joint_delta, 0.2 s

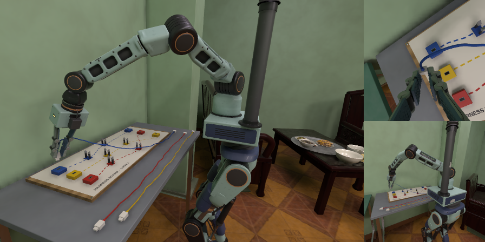R joints -69 60 -42 76 38 37 38, 564 455 136, 38 10 -92, -22 -96 -20, 17. Torso joints 393. Base. Camera -54 883 456, 31 -90 -29, -94 -34 4

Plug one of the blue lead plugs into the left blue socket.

R482535469492448448465483 B500500500
